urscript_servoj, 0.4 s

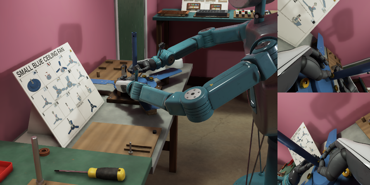R joints 92 39 -89 89 66 1 102, 681 -19 103, 1 99 -12, 99 -3 -16, 2, tips 17 34 107, 19 57 108, 7 45 62. L joints 79 37 -71 81 134 -17 38, 696 42 99, -2 -100 4, -94 3 34, 17, tips 15 -31 125, 24 -63 125, 6 -63 126. Torso joints 97. Base. Camera 288 1520 616, 22 -91 -36, -97 -23 -2
servoj([1.5982, 0.6786, -1.5614, 1.5620, 1.1513, 0.0115, 1.7870]) # right
rq_move(249) # right
set_thumb([0.017, 0.034, 0.107]) # right
set_index([0.019, 0.057, 0.108]) # right
set_middle([0.007, 0.045, 0.062]) # right
servoj([1.3870, 0.6461, -1.2336, 1.4135, 2.3344, -0.2887, 0.6591]) # left
rq_move(211) # left
set_thumb([0.015, -0.031, 0.125]) # left
set_index([0.024, -0.063, 0.125]) # left
set_middle([0.006, -0.063, 0.126]) # left
set_torso([0.097])
set_base([0.000, 0.000, 0.0000])

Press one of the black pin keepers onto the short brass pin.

servoj([1.6010, 0.7256, -1.5742, 1.6042, 1.1543, 0.0233, 1.7858]) # right
rq_move(255) # right
set_thumb([0.020, 0.052, 0.095]) # right
set_index([0.022, 0.039, 0.096]) # right
set_middle([0.007, 0.045, 0.063]) # right
set_base([0.000, 0.000, 0.0001])
